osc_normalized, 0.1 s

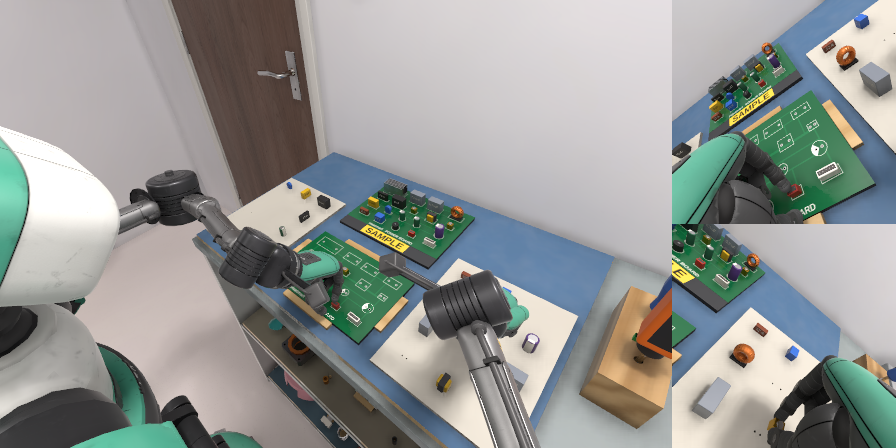R 530 -270 76, -1 0 -100, 100 0 -1, 0, tips 15 37 124, 16 57 126, 6 45 63, -11 43 56, -22 42 51. L 444 -45 52, -1 -3 -100, -100 -7 1, 9, tips 15 -31 125, 15 -66 127, 6 -43 74, -10 -40 66, -21 -39 60. Base. Camera 219 -349 551, 51 57 -64, 69 -72 -10

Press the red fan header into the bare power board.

[0.000, 0.000, 0.000, 0.000, 0.000, 0.000, 0.99, 0.000, 0.000, 0.000, 0.000, 0.000, 0.000, 0.000, 0.000, 0.000, 0.000, 0.000, 0.000, 0.000, 0.000, 0.000, -0.001, 0.001, 0.010, 0.000, 0.000, 0.000, 0.83, 0.000, 0.007, 0.000, 0.000, 0.000, 0.000, 0.000, 0.000, 0.000, 0.000, 0.000, 0.000, 0.000, 0.000, 0.000, 0.000, 0.000, 0.000]
